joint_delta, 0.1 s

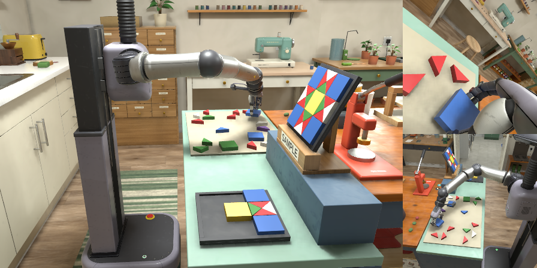R joints 98 21 68 76 -64 -38 -23, 566 62 849, 0 0 -100, 41 91 0, 53, tips 13 5 105, 19 71 105, 5 71 105, -8 34 48. Torso joints 702. Base. Camera 251 -1303 1269, 6 93 -36, 100 -6 0

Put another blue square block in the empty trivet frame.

R588586439628441536653485t500511499i500494500m500494499r500500500 T499 B500500500
